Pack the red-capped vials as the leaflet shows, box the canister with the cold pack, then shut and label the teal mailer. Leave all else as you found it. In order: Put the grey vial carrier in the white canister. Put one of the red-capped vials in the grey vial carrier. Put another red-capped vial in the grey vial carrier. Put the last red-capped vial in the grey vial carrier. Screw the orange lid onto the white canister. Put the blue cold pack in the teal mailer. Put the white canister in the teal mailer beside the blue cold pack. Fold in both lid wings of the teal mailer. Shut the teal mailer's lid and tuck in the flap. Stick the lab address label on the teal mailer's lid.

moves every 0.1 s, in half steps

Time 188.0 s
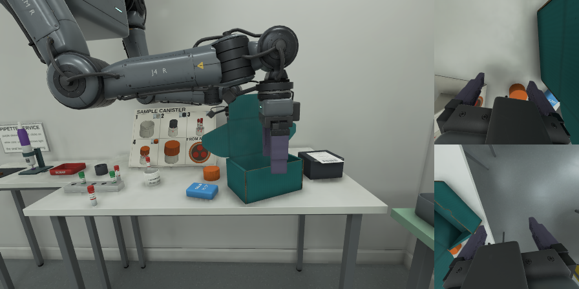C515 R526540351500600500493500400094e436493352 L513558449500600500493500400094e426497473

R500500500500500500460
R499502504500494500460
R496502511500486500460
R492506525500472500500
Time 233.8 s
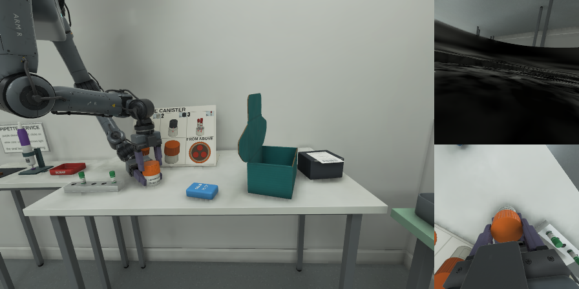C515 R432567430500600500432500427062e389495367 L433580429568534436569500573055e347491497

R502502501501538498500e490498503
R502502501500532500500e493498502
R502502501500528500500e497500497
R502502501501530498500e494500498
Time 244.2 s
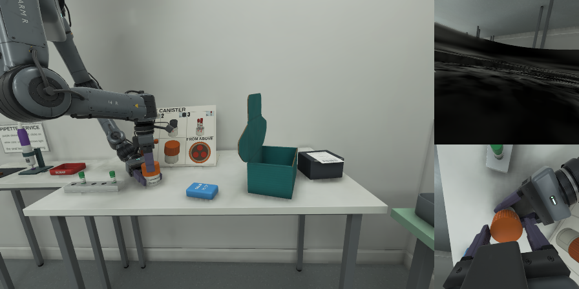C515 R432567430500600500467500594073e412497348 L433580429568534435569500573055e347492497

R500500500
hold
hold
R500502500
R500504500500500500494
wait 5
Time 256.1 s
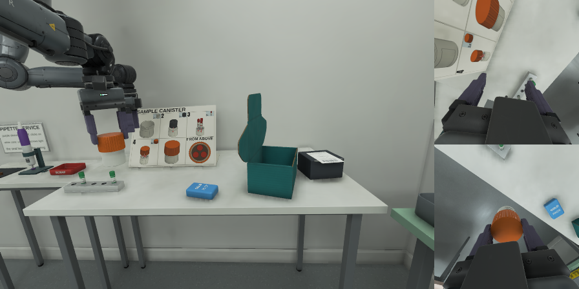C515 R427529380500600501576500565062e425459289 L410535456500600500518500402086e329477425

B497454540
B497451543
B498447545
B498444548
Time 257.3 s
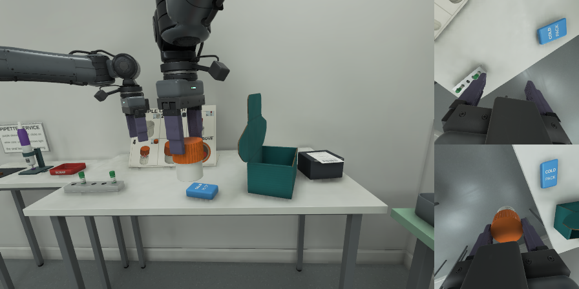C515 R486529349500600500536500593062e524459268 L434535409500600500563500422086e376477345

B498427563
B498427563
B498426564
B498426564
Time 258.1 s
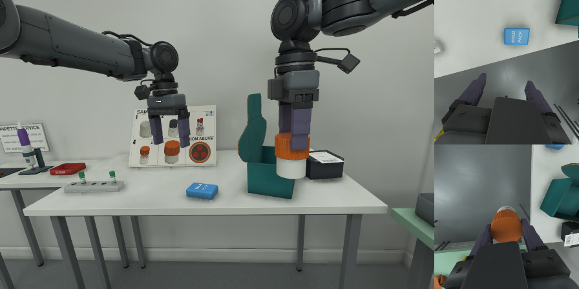C515 R538529348500600500498500600062e605459288 L468535383500600500588500452086e439477302

B498430560
B497432558
B497434557
B498436555
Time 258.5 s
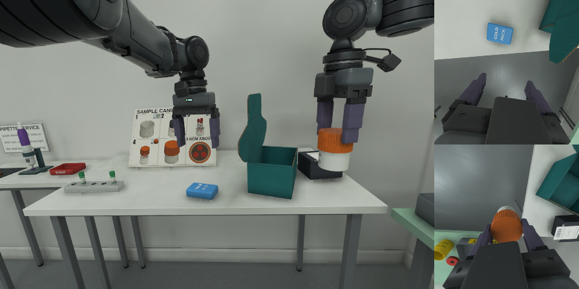C515 R560529353499600500482500598062e638459307 L485535377500600500594500467086e473477291

B498439553
B498442551
B497444549
B497447546
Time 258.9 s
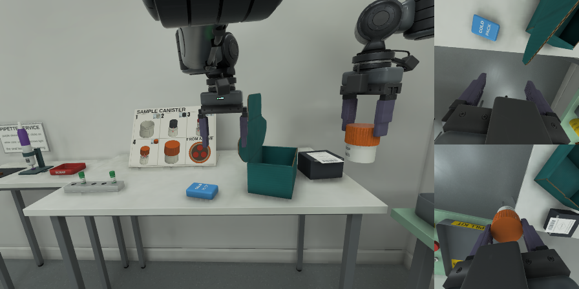C515 R582529363499600500464500593062e664459329 L504535373500600500599500484086e503477286

B497451542
B498454539
B498458537
B498462534
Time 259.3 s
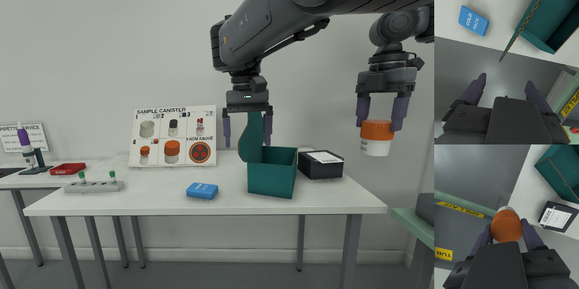C515 R594529371499600500454500589062e682459348 L516535372500600500600500495086e528477286

B498466530
B498469526
B498473522
B498478519
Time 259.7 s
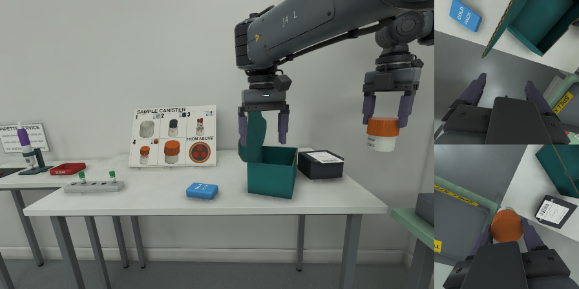C515 R604528379499600500446500584062e693459363 L526535373500600500600500504086e544477288

B499483515
B499487511
B499492508
B499496504
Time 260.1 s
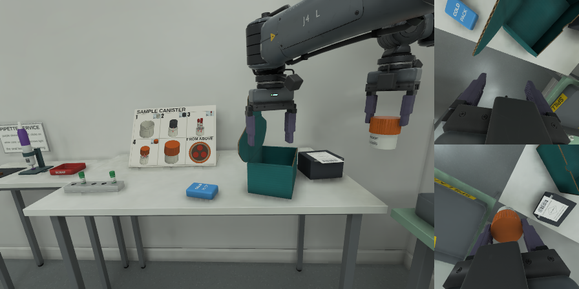C515 R609528383499600500443500582062e697459369 L531535373500600500600500509086e551477289

hold
hold
hold
R494500511500498500500 L492500493500496500500
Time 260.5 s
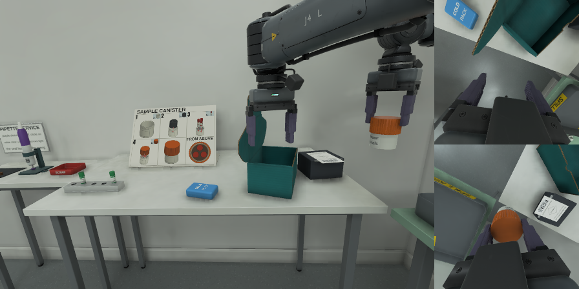C515 R608528383499600500443500582062e697459369 L531535373500600500600500509086e551477289

R487502525500494500500 L480500483500492500500
R476506547500490500500 L460500469500488500500
R467508567500486500500 L443500457500482500500
R457508583502484501500 L429500448500476500500
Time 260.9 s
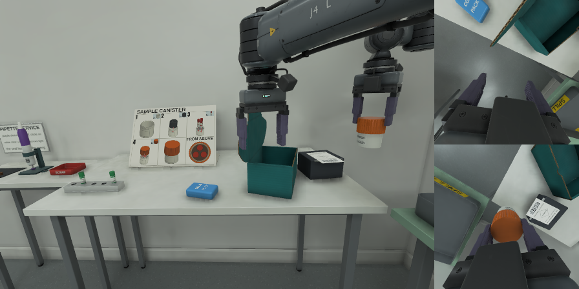C515 R604530392499600499437500577062e687465357 L523535367500600500598500518086e556476287

R454510592503482499500 L422500442500472500500
R453510596503480499500 L421498441500472500500
R453508594500480500500 L417498447499472502500
R454508592500482500500 L410500467499470502500
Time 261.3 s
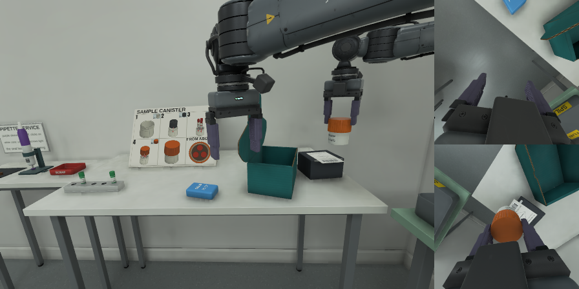C515 R594532413500600499426500567062e665475358 L505535354500600500592500539086e565475291

R452510591502482501500 L403500495500470500500
R453510594502480501500 L405500525500470500500
R453508594500480500500 L413500546499470502500
R452508591500482500500 L423508560499470502500
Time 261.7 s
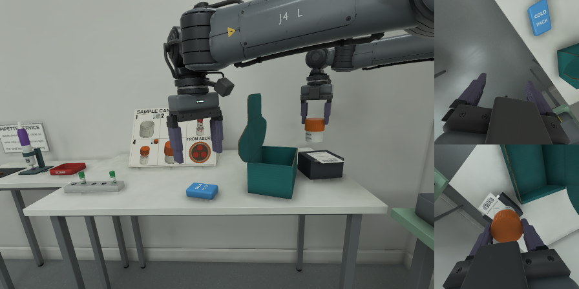C515 R583535433500600499417500555062e646480369 L485535357500600500581500559086e556479305

R454510592502482501500 L438520572500468500500
R460510586502482501500 L469538580500468500500
R464506574502484501500 L495550583500472500500
R476504553500490500500 L511558580500472500500
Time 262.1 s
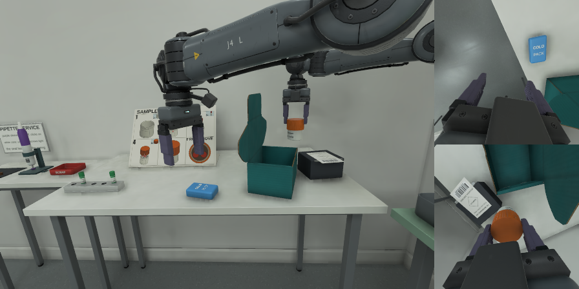C515 R574537452500600500410500544062e633480384 L477543374501600500565500576086e539481310

R485502533500494500500 L515560581499472502500
R493502515 L517560580500474500500
L517556580502474501500
L517552573502476501500
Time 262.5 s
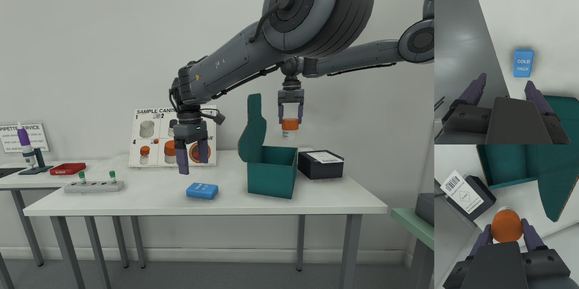C515 R571537456500600500409500541062e631480388 L480556392500600499547500588086e528480319

L512546563502478501500
L510532546502484501500
L506518527500492500500
L502508511500496500500
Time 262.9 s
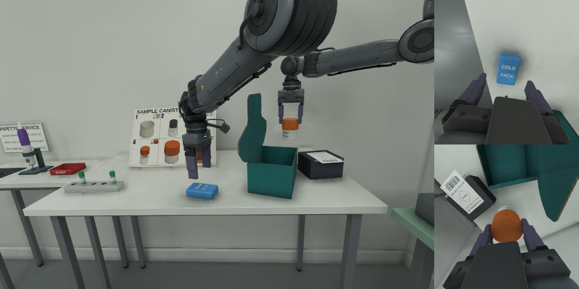C515 R572537456500600500409500541062e631480388 L482564402500600499536500593086e524477329

hold
hold
R508496496500492500500 L500508500
R515494492500484500500 L500520500
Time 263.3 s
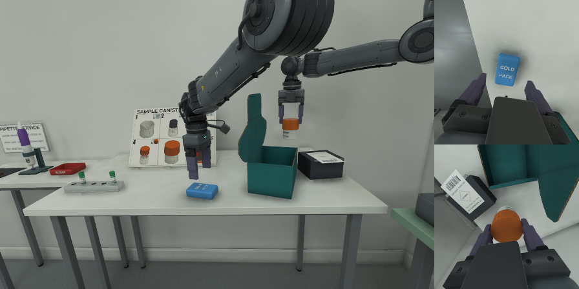C515 R572537456500600500408500539062e631480388 L482564403500600500535500594086e524477330

R530490485500472500500 L502536501
R546486477501458498500 L500550500
R558480471501446498500 L500554500
R566478467500438500500 L500548500
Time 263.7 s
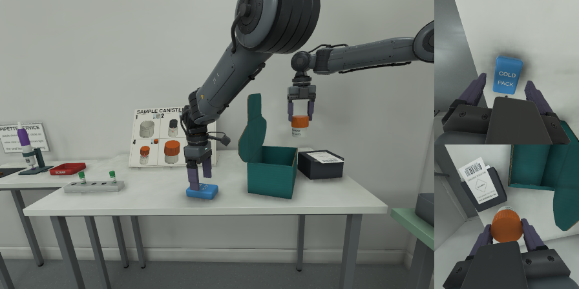C515 R580535452500600500401500515062e635481380 L482573403500600500535500594086e521475334

R563480471500442500500e514500441 L500536500
R553484476500452500500e510498453 L500522500502498501469
R535488484500468500500 L499510502
R520492490500480500500 L500504500500500500500
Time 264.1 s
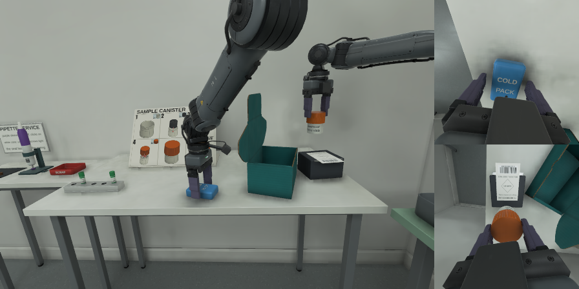C515 R593530446500600500404500473062e637480369 L482580403500600500535500594085e519473338

R508496496
R503500499
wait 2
R500498500 L500498500500500500494
hold
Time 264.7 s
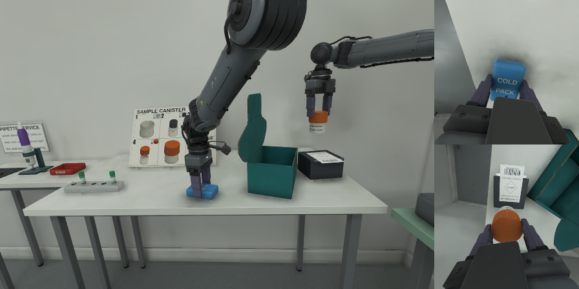C515 R594530445500600500405500469062e637480368 L482580403500600500535500594060e519473338

L500488500
L500472500
L497448495501502498500
L494428485501504498500
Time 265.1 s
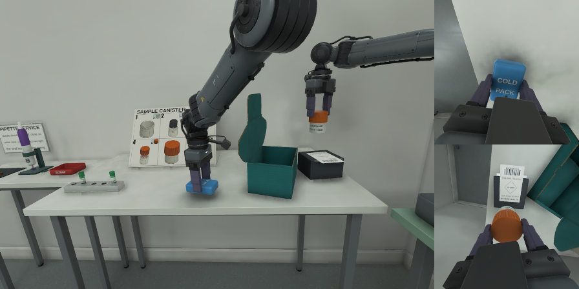C515 R594530445500600500405500470062e637480368 L482574402500600501535499594059e522476333

L484430459500510500500
L479442432500516500500
L478458410500520500500
L482470403498522499500
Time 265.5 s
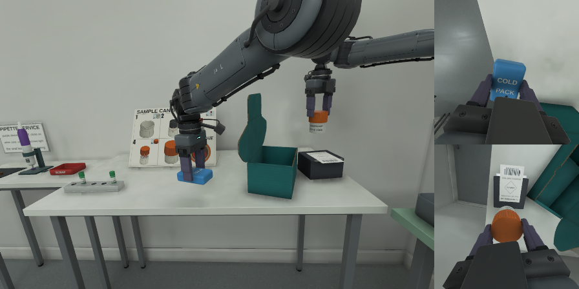C515 R594530445500600500405500470062e637480368 L478561389500600501545499589059e528480318

L499482403498524499500
L520488403500524500500e542504426
L538496405500524500500e547498423
L546498408500524500500e555494426
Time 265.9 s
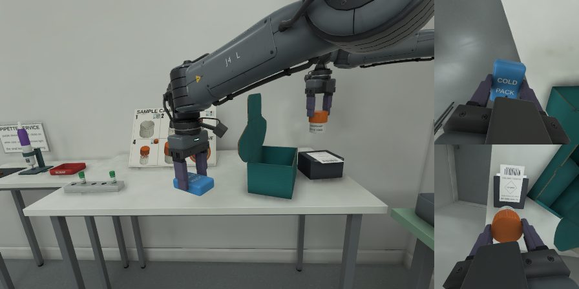C515 R594530445500600500405500470062e637480368 L482558367500600501561499579059e538481302

L554500415500522500500e558488429
L562502422498522499500
L576500437498524499500
L586500453500524500500
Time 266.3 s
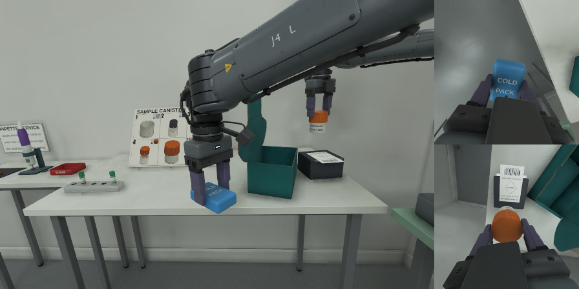C515 R594530445500600500405500470062e637480368 L496557350500600500574500567059e549477285

L587500466500520500500
L578500476500518500500
L556500485501514498500
L534500493501508498500
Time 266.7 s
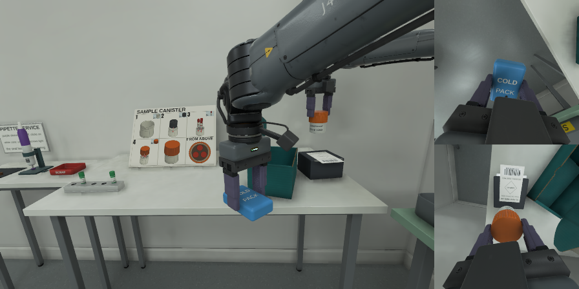C515 R594530445500600500405500470062e637480368 L511558345500600500582500557059e550471270

L518500498
hold
hold
hold
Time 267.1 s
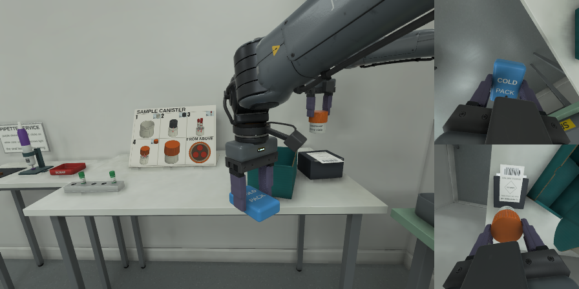C515 R594530445500600500405500470062e637480368 L515558344501600500583499555059e550470269

R500496500 L500494500
R500484500e499484502 L500482500e498482499
R500466500e501466503 L500466500e496464499
R497454501e499456502 L497454501e500456500
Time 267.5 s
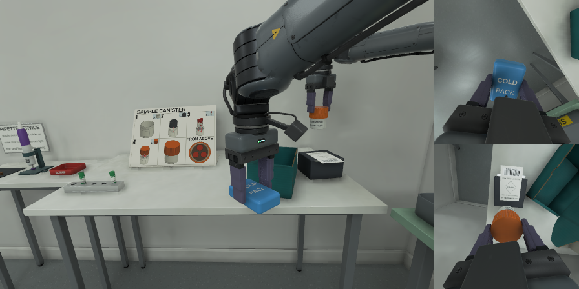C515 R594524445500600500405500470062e637477368 L515552344501600500583499555059e550466269

R500448500e496458501 L499448502e508456501
R500450500e496458501 L500450500e506458500
R500456500e497460501 L500456500e501458498
R500462500e499460502 L498462499e498460499
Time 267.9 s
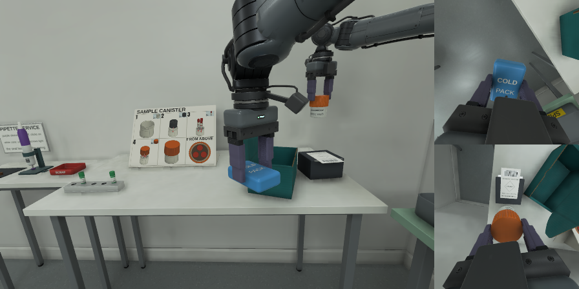C515 R594515445500600501405500470062e636467368 L515543344501600500583499555059e551457269

R500472500e505460504 L500472500e492460499
R500486500e507476504 L500486500e490476499
Le496492499
L500500500
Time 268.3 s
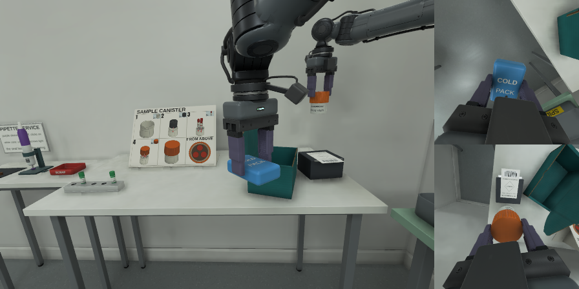C515 R594511445500600500405500470062e637462368 L514539344501600500583499555059e549451269

hold
hold
B501499501
R500500500 B506494507
B515485519
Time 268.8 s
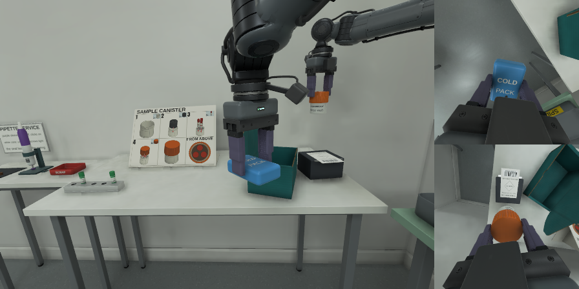C515 R594511445500600500405500469062e637462370 L514539344501600500583499555059e550451270

B525475533
B533467544
B539462550
B541460552
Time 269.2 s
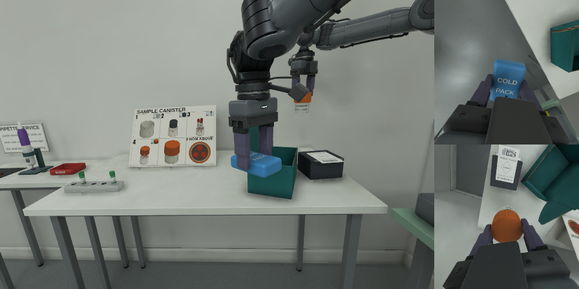C515 R583512464500600500410500457062e636462394 L517539353501600500575499566059e562451284

B540462550
B535466544
B527473535
B517483522
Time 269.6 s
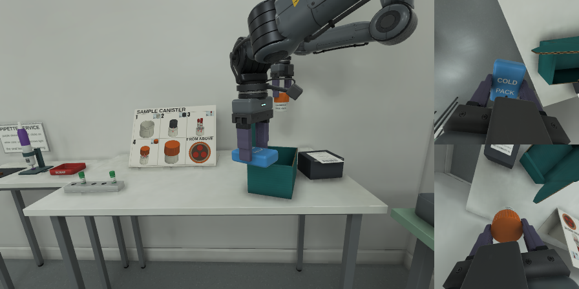C515 R570511482500600500416500446062e631462420 L519539364501600500567499575059e572451301

B506494509
hold
hold
hold
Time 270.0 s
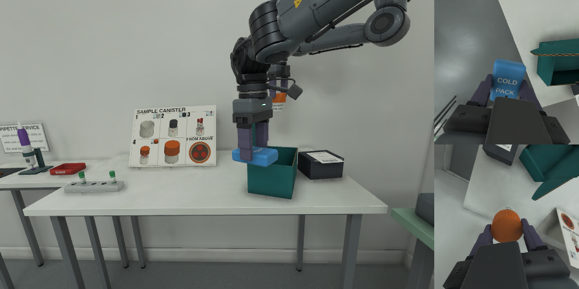C515 R567512484500600500417500444062e630462422 L519539365501600500565499576059e573451303

hold
hold
hold
hold
R500506494500506500500 L510498501500506500500
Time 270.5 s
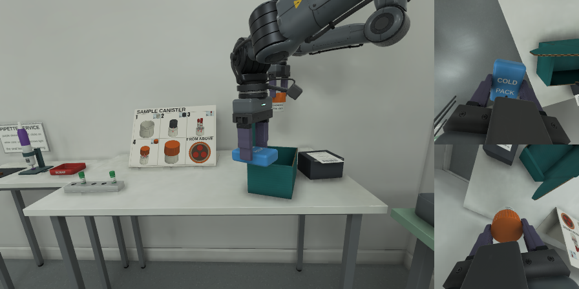C515 R567511484500600500417500444062e630462422 L519539365501600500565499576059e573451303

R503512484500516500500 L524498504500512500500
R506524470500528500500 L545500505500524500500
R505536460500542500500 L566500512500536500500
R510550446500556500500 L581498523500546500500
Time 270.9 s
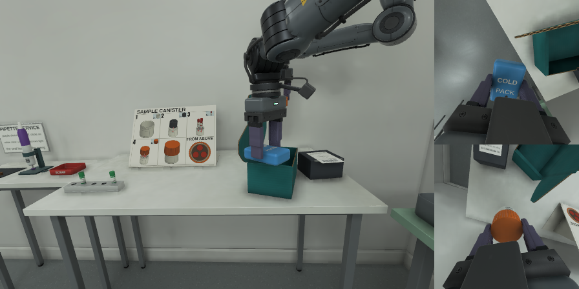C515 R568516480500600501409500458062e637461422 L526539366500600500575500567059e568449295

R511558436499566502500 L588498538502554501500
R512562432497568501500 L578500558502558501500
R509558436498568499500 L562500574501558498500
R508550446500560500500 L546504589501558498500
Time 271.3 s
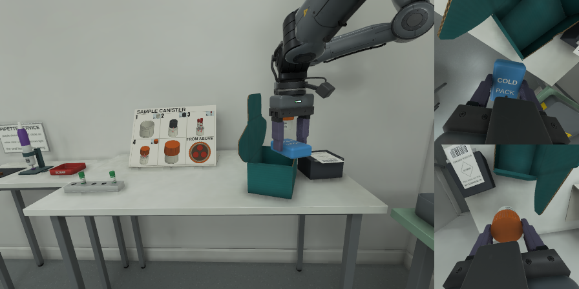C515 R570530464500600500401500514062e650460424 L545539378500600500597500526059e551450295

R507542454500548500500 L532510598500558500500
R505528468500534500500 L504522594500558500500
R502516482500520500500 L480530590500556500500
R501506492 L470534576500548500500
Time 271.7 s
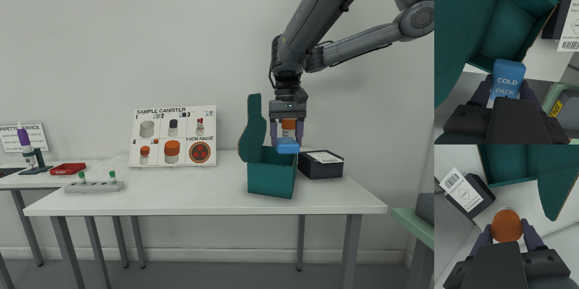C515 R572537457500600501408500540062e653459425 L547544399500600500598500481059e544458315

R499500496 L468530563500540500500
L477520543500528500500
L487510525500516500500
R500500500 L497506509
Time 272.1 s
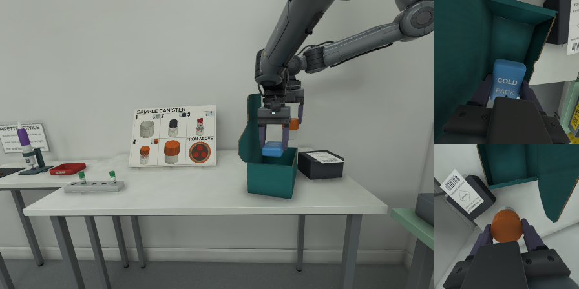C515 R571537456500600500409500540062e653459425 L542549409500600500592500460059e539461327

R500500500500502500500
hold
L498498499
L498500499
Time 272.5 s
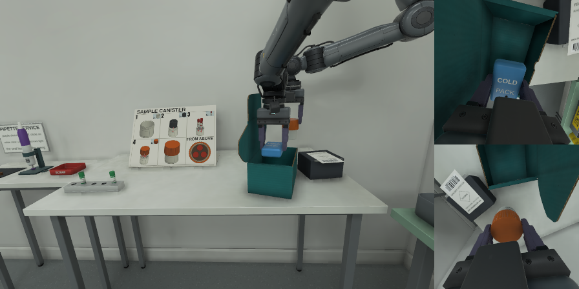C515 R572537456500600500409500541062e653459425 L542550409500600500591500459059e539461327

L500510500
L502526501500502500500
L501548503
L499566502
